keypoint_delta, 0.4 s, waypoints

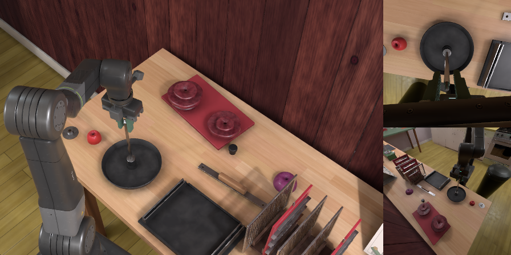R -195 1197 934, 0 100 0, 90 0 -44, 22. Base. Camera 1420, 0 79 61, 100 0 0

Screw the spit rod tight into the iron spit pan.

R500500500520501490481501509 B500500500
